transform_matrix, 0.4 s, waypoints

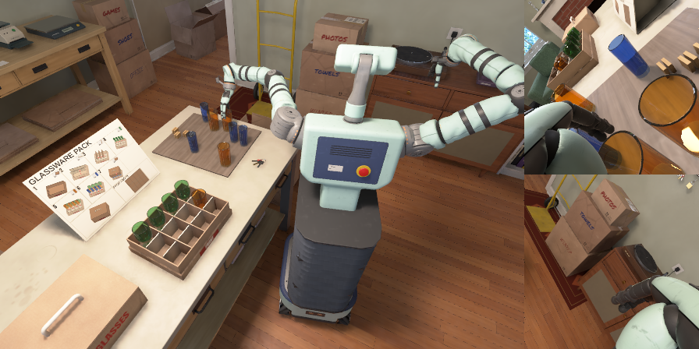R 430 -348 1153, 0 0 -100, 100 0 0, 81, tips 13 -10 103, 18 89 104, 3 90 105. L 441 576 897, 0 0 -100, 100 -5 0, 74, tips 13 4 105, 18 -83 106, 4 -83 106. Base. Camera -826 162 1768, 69 12 -71, 17 -99 -1
right matrix: -0.001 1.000 -0.004 0.430 1.000 0.001 0.003 -0.348 0.003 -0.004 -1.000 1.153; gripper: 0.081; thumb: 0.013 -0.010 0.103; index: 0.018 0.089 0.104; middle: 0.003 0.090 0.105
left matrix: 0.053 0.999 0.001 0.441 0.999 -0.053 0.002 0.576 0.002 0.001 -1.000 0.897; gripper: 0.074; thumb: 0.013 0.004 0.105; index: 0.018 -0.083 0.106; middle: 0.004 -0.083 0.106
base: 0.000 0.000 0.000

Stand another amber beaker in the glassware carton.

right matrix: -0.001 1.000 -0.003 0.430 1.000 0.001 0.002 -0.348 0.002 -0.003 -1.000 1.154
left matrix: 0.053 0.999 0.007 0.441 0.999 -0.053 -0.002 0.575 -0.002 0.007 -1.000 0.887; gripper: 0.036; thumb: 0.013 -0.016 0.105; index: 0.018 -0.067 0.106; middle: 0.004 -0.064 0.106
